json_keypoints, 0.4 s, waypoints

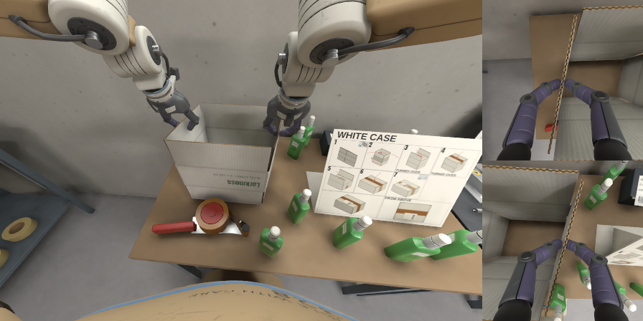R 475 -77 270, 40 -1 -91, -2 -100 0, 1, tips 0 -8 146, 0 10 146. L 483 200 270, 41 -1 -91, -2 -100 0, 1, tips 0 10 146, 0 -8 147. Base. Head 4 48. Camera 96 6 564, 66 5 -75, 7 -100 0
{"right": {"points": [426.6, -75.4, 379.5, 475.5, -65.9, 269.7, 475.0, -87.2, 269.7], "thumb": [0.0, -8.0, 146.3], "index": [0.0, 10.0, 146.0]}, "left": {"points": [433.6, 201.0, 379.6, 482.3, 189.5, 270.0, 482.8, 210.9, 270.1], "thumb": [0.0, 9.8, 146.1], "index": [0.0, -8.1, 146.9]}, "base": [0.0, 0.0, 0.000], "head": [0.070, 0.839]}

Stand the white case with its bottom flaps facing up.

{"right": {"points": [427.4, -75.6, 379.8, 476.2, -57.5, 270.1, 475.4, -95.7, 270.0], "thumb": [0.0, -17.3, 146.3], "index": [0.0, 16.9, 146.4]}, "left": {"points": [434.1, 200.6, 379.6, 482.7, 181.7, 270.0, 483.5, 218.0, 270.1], "thumb": [0.0, 17.3, 146.1], "index": [0.0, -16.4, 146.8]}, "base": [0.1, 0.2, 0.000]}
